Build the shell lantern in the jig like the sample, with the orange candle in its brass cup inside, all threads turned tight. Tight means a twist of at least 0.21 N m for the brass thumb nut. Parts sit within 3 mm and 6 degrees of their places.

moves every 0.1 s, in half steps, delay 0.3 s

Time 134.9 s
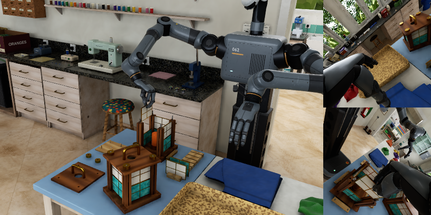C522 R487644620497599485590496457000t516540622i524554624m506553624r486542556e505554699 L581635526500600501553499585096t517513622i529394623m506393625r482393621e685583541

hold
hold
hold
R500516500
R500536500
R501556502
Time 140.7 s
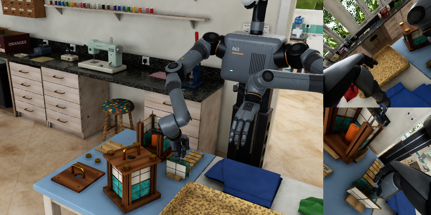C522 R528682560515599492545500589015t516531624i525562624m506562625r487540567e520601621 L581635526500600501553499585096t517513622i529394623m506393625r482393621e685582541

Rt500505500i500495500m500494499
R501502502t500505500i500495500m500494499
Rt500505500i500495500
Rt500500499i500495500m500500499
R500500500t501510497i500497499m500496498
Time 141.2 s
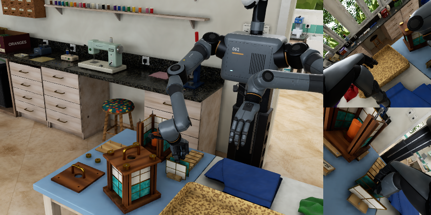C522 R528687560515599492545500589003t517537624i524557625m506555625r487540567e523602619 L581635526500600501553499585096t517513622i529394623m506393625r482393621e685583541

Rt503525489i499490495m500489494r500500497
Rt505538480i499484491m500483490
Rt506539478i498481490m500481489r500500497
R500496500r500500497
R500484500r500500497
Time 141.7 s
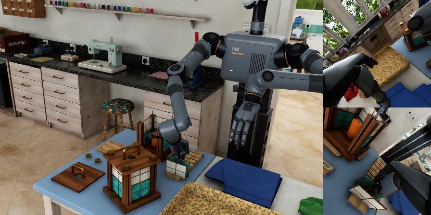C522 R528687560515599492545500589000t517540624i524555625m506554624r487540565e523602619 L581635526500600501553499585096t517513622i529394623m506393625r482393621e685583541

R500468500r500500497
R500450500r500500497
R500432500
R500414500501500497500t507537479r500501497
R500400500e467458515
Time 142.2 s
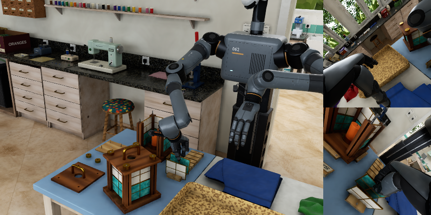C522 R528682560515599492545500589000t516541623i524555624m506554624r487540561e521601620 L581635526500600501553499585096t517513622i529394623m506393625r482393621e685583541

R500396500e467442510
R501396502r500501499e470432507
R499396507e473426508
R498400514e475430513
R492420541502500499500e468434536
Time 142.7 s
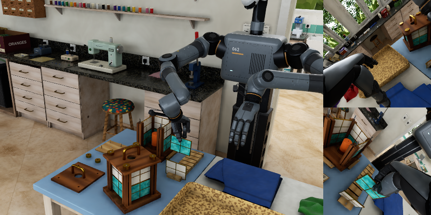C522 R527656560516598492545500589000t517541623i524555624m506554624r487541557e512591625 L581635526500600501553499585096t517513622i529394623m506393625r482393621e685583541

R487444572e460446562
R482470592504500498500
R480490601505498496500
R476500601
R466504595504498498500
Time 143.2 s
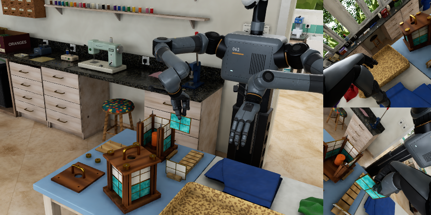C522 R525635572515599492544500590000t517541623i524555624m506554624r487542557e502572634 L581635526500600501553499585096t517513622i529394623m506393625r482393621e685583541

R444502576505498498500e489484567
R421502553e494488545
R404502530505498498500e498496521
R399504515e499504498
R412504505504500498500e500504487
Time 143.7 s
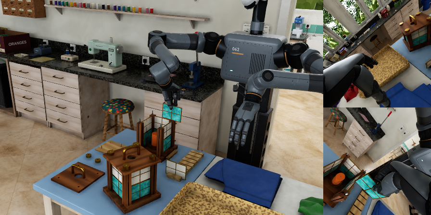C522 R514634596517598495543497590000t517541623i524555624m506554624r487542557e496568658 L581635527500600501553499585096t517513622i529394623m506393625r482393621e685582541

R434506504
R463510501501498502500
R487512501
R498508501
hold
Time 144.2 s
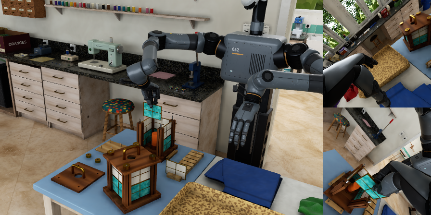C522 R492635600520598498542493590000t517541623i524555624m506554624r487542557e496568659 L581635526500600501553499585096t517513622i529394623m506393625r482393621e685583541

hold
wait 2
R499508498
R498516496497500499500
R498524496
R498526496497500499500
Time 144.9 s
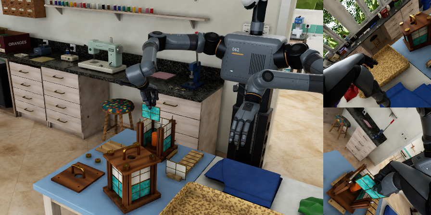C522 R491637600519598499542493591000t517541623i524555624m506554624r487542557e496569658 L581635526500600501553499585096t517513622i529394623m506393625r482393621e685583541

R500522500
R501514502
hold
hold
hold
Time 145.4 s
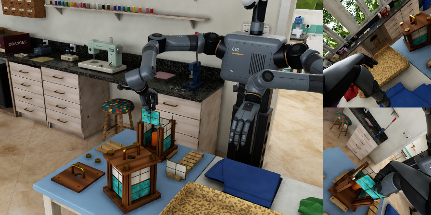C522 R491643599520598497542494591000t517541623i524555624m506554624r487542557e496571657 L581635526500600501553499585096t517513622i529394623m506393625r482393621e685583541

R500502500
R500506500
R500510500
R500512500
R502512499500498500500
hold
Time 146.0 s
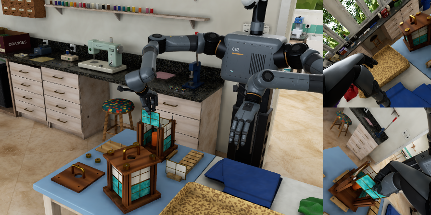C522 R491644599520598497542494591000t517541623i524555624m506554624r487542557e496572657 L581635526500600501553499585096t517513622i529394623m506393625r482393621e685583541

R500502500
hold
hold
R501516502
R501536502
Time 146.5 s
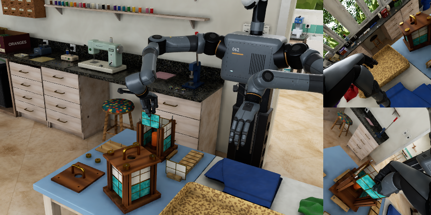C522 R491647599520598497541494591000t517541623i524555624m506554624r487542557e496573656 L581635526500600501553499585096t517513622i529394623m506393625r482393621e685583541

R500560500
R499578498
R500586500e509534476
R500584500e512536477
R500578500e513540481
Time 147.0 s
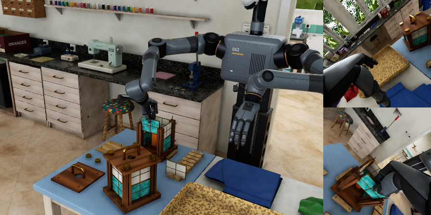C522 R491657599520598497541494591000t517541623i524555624m506554624r487542557e496577655 L581635526500600501553499585096t517513622i529394623m506393625r482393621e685583541

R501572502e513538481
R501550502
R500532500
R500518500
R502512499
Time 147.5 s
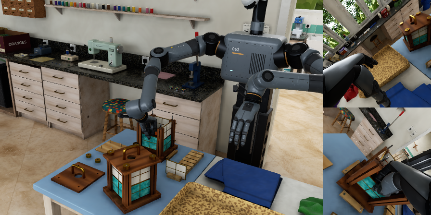C522 R491679599520598497541494591000t517541623i524555624m506553624r487542557e500588648 L581635526500600501553499585096t517513622i529394623m506393625r482393621e685583541

R500506500t508536479i498480490m500481488r500501499
hold
hold
Rt503520492i499490496m500490495
R500498500t499500500i500499500m500500501r500499501
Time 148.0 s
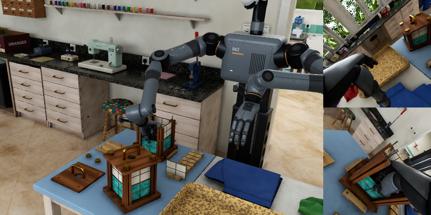C522 R491683599520598497541494591000t517541623i524555624m506553624r486543556e501591646 L581635526500600501553499585096t517513622i529394623m506393625r482393621e685583541

Rt500499500i500501500m500501500
R500498500t500499500i500501500m500502500
Rt500499499i500502499m500502499
Rt500498499i500503499m500503499
Rt500493500i501507500m500506500r500499503
Rr500499505
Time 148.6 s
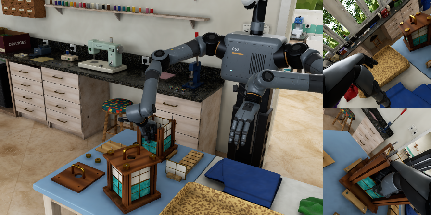C522 R491683599520598497541494591002t517538624i524557625m506555625r487542557e501591647 L581635526500600501553499585096t517513622i529394623m506393625r482393621e685583541

R500486500i500503501r500498506
R500470500t500499500r500499506
R500446500r500500505
R503422501i500499500
R501408502500502500500
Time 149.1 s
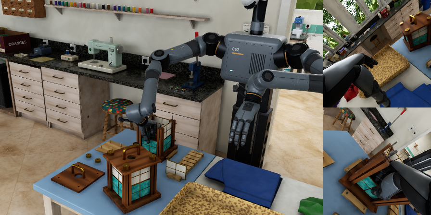C522 R491681599520598497541494591015t517532624i525563624m506561625r487541561e501591647 L581635526500600501553499585096t517513622i529394623m506393625r482393621e685583541

R501408502500504500500e487450524
R500426500500522500500e490458522
R500448500502546499500e494470529
R501460502500558500500
R503464501500562500500
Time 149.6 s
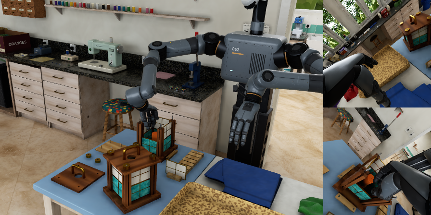C522 R491660599519598496542495590014t517532623i525562625m506562625r487541566e497579654 L581635526500600501553499585096t517513622i529394623m506393625r482393621e685583541

R506468495500564500500
R512474488500564500500
R521478477498564501500
R526482466498564501500e501476532
R533490456500564500500e502478523
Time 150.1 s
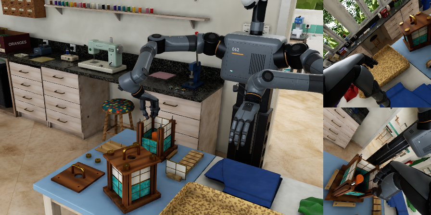C522 R492649598514598488582496557014t517532623i525562625m506562625r487541566e495573664 L581635526500600501553499585096t517513622i529394623m506393625r482393621e685583541

R540494447501564502500
R545496440499564503500
R548498436498564501500
R549500434498564501500
R548502432499564503500
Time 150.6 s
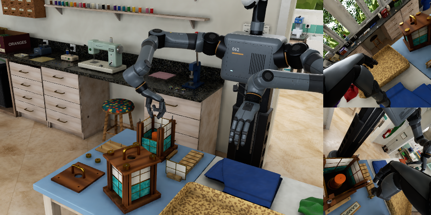C522 R499645588502599483600497498014t517532623i525562625m506562625r487541566e495567672 L581635526500600501553499585096t517513622i529394623m506393625r482393621e685583541

R547502435499562503500e500488485
R545500440499558503500e499488474
R542500443499554503500e499492474
R540506447498552501500e498510472
R539512451498550501500e498538472 Le500500500
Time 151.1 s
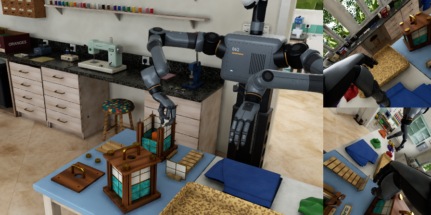C522 R511645570491599487580500441014t517532623i525562625m506562625r487541566e496565671 L581635526500600501553499585096t517513622i529394623m506393625r482393621e685583541

R535524456501556502500e499562470 Le500498500
R529538458499562503500
R520554467497564503500
R514570478499564503500
R508586488499564503500
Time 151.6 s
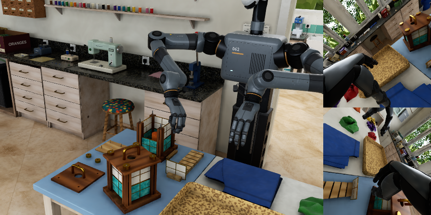C522 R521647557485599495540502408014t517532623i525562625m506562625r487541566e495571663 L581635526500600501553499585096t517513622i529394623m506393625r482393621e685582541

R502594495499564503500e531586466
R499588498501558502500
R500574500502548504500
R500550500502532504500
R500528500499518503500
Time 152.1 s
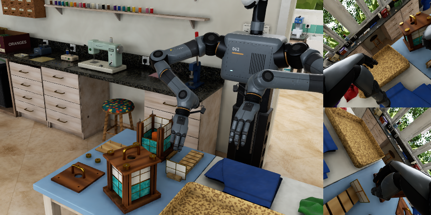C522 R525667551485599505479502402014t517532623i525562625m506562625r487541566e501595653 L581635526500600501553499585096t517513622i529394623m506393625r482393621e685582541

R501512502
hold
hold
hold
hold
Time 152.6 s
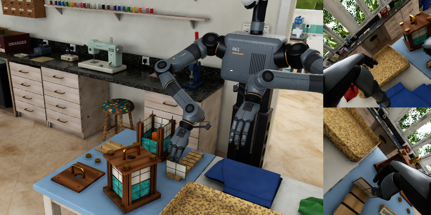C522 R525679552486598510454502411014t517532623i525562625m506562625r487541566e506605649 L581635526500600501553499585096t517513622i529394623m506393625r482393621e685582541

R499508498
R500518500498500501500
R500526500
R500528500t500502500i500497500m500497500
R500522500t500504500i500495500m500495500
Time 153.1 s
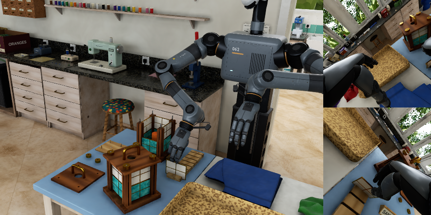C522 R524680551485598510454502411014t517532623i525562625m506562625r487541566e507605649 L581635526500600501553499585096t517513622i529394623m506393625r482393621e685582541

R501512502t500504500i499495500m500495500
R500504500t500504500i499494500m500495500
R500502500t500504500i499494500m500495500
Rt500504500i499494500m500495500
Rt500500499i500498500m500499500
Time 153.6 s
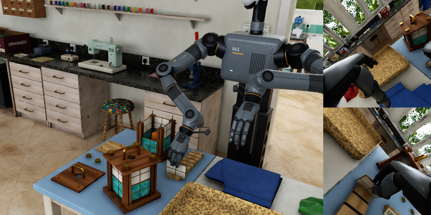C522 R525686552485598509454501411006t517535623i524558625m506557625r487541566e508608649 L581635526500600501553499585096t517513622i529394623m506393625r482393621e685582541

Rt502515494i499492496m500494496r500500499
Rt504529486i499485492m500488492r500500497
Rt506538479i498480489m500483489
Rr500500497
R500496500t506535480r500500497
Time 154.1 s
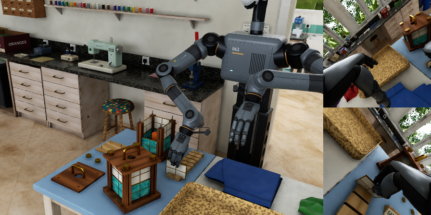C522 R525686551485598509454501411000t517538623i524553625m506553624r487541566e508609648 L581635526500600501553499585096t517513622i529394623m506393625r482393621e685582541

R501482502t506535481
R499466503500498500500r500500497e485478507
R491452513500486500500e472462521
R484440527500470500500r500500497e461446544
R472428544499452498500e454424569
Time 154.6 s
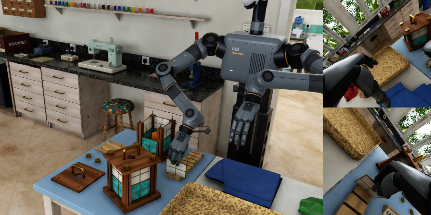C522 R524683552485598509454501411000t517539622i524553624m506553624r487541561e508608649 L581635526500600501553499585096t517513622i529394623m506393625r482393621e685582541

R463420554499440498500e456400586
R459418560500436500500r500501498e466386586
R461420559500436500500e481382579
R465428549499442498500e493392562
R471440542499450498500e505402540
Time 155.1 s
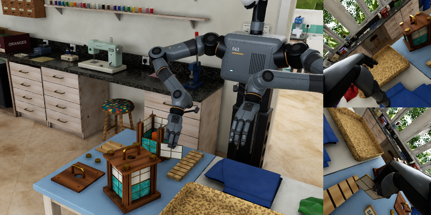C522 R517665562483598501493500400000t517540622i524553624m506553624r487541558e498590663 L581635526500600501553499585096t517513622i529394623m506393625r482393621e685582541

R473446537500456500500
R472448535500460500500
R474452534502462499500
R477454532502464499500
R475448536502460499500
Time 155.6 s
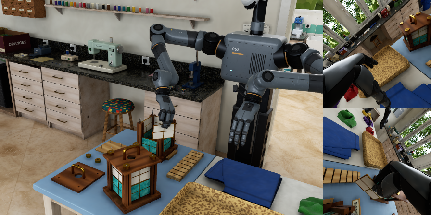C522 R509648574484598492541499409000t517540622i524553624m506553624r487542557e497562679 L581635526500600501553499585096t517513622i529394623m506393625r482393621e685582541

R468438545502450499500
R465428549499440498500
R466426551501434497500
R467434548501434497500e500488491
R468450541501434497500
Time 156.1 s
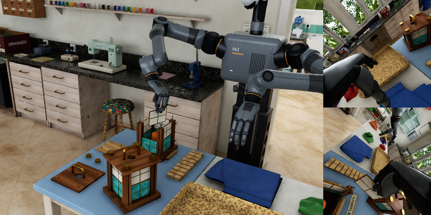C522 R501633585488598486575500434000t517540622i524553624m506553624r487542557e500553686 L581635526500600501553499585096t517513622i529394623m506393625r482393621e685582541

R473466532501432497500
R478484525504432498500
R482498519504434498500
R487512515504434498500
R491524509502432499500e490516443
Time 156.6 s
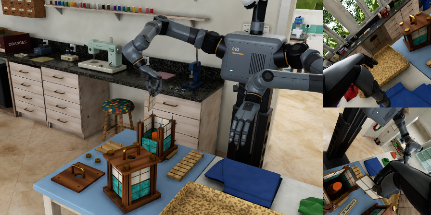C522 R494619596501598482600497490000t517540622i524553624m506553624r487542557e500551684 L581635526500600501553499585096t517513622i529394623m506393625r482393621e685582541

R495534502503432501500e491520442
R498540501503434501500e492520440
R499544498502434499500
R499544498502436499500
R500542500503440501500
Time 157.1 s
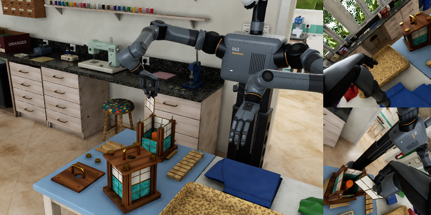C522 R491624599512598487586496552000t517540622i524553624m506553624r487542557e497556670 L581635526500600501553499585096t517513622i529394623m506393625r482393621e685582541

R500534500503450501500
R501522497500466500500
R502512499500482500500
hold
hold
